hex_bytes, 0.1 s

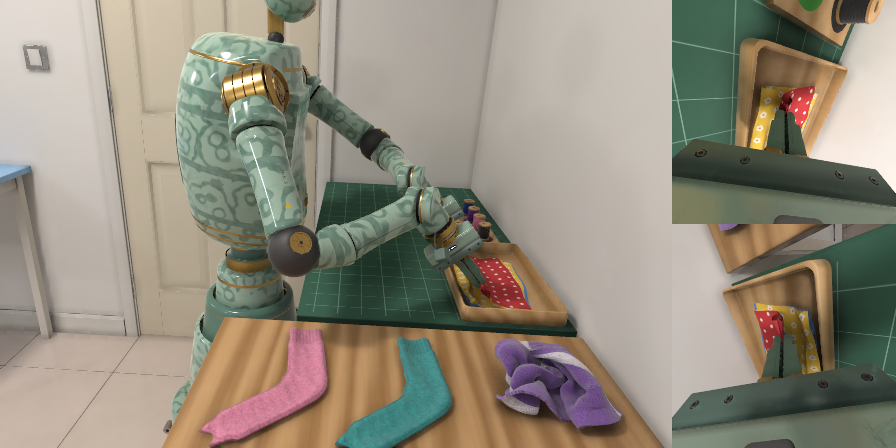R 321 467 914, 65 76 -3, -76 65 3, 2. L 327 470 1100, 64 77 -3, 76 -64 -3, 2. Base. Camera 521, 1 36 93, 100 -4 0

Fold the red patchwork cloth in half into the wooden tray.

80180A7FC800800800DF57FD7F97FA800800800DF3800800800
